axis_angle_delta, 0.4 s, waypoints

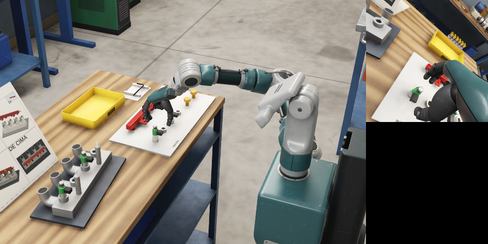R 563 -303 99, 1 0 -100, 100 -3 1, 59, tips 15 9 124, 24 84 125, 6 83 126, -10 40 66, -21 40 59. Base. Camera -79 1056 1053, 32 -78 -54, -92 -38 1

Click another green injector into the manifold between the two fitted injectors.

position: 0.2 0.0 -2.7; rotation: -0.67 0.12 0.73 0.7; gripper: 4.9; thumb: 0.0 0.7 0.0; index: 0.0 -0.7 0.0; middle: 0.1 -0.7 0.0; ring: 0.0 0.0 0.0; little: 0.0 0.0 0.0
base: 0.0 0.0 0.0
